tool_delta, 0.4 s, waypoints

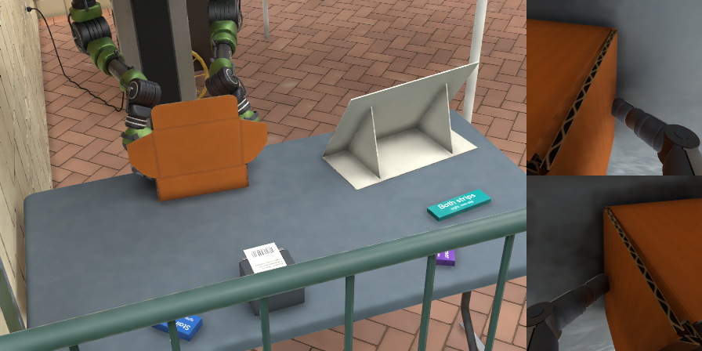R -366 1113 1644, 36 87 -33, 91 -26 33, 3, tips 0 -11 142, 12 9 145, -12 9 146. L -118 1117 1696, -10 89 -45, 97 18 14, 3, tips 0 4 143, 12 -16 144, -12 -16 146. Base. Camera 1876, -3 57 82, 100 5 0

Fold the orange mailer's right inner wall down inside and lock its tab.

R502500507520503491497t500522489i500481490m500477488 L504502508499500501497t500477484i500522491m500522490 B500500500
